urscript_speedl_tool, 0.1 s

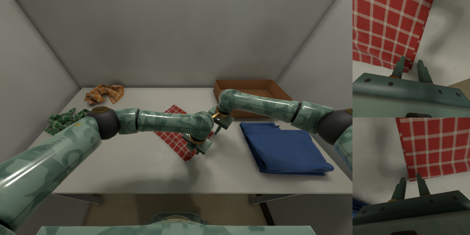R 195 513 361, -10 99 -3, -74 -5 67, 29. L 83 510 251, 2 100 8, 74 4 -67, 33. Base. Head 0 49. Camera 552, 0 75 66, 100 0 0

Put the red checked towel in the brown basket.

speedl(in_tool([-0.006, -0.012, 0.071, -0.01, -0.03, 0.00]), a=5) # right
rq_move(188) # right
speedl(in_tool([-0.002, -0.003, 0.058, -0.07, -0.06, -0.01]), a=5) # left
rq_move(179) # left
set_base([0.000, 0.000, 0.00])
set_head([0.00, 0.00])
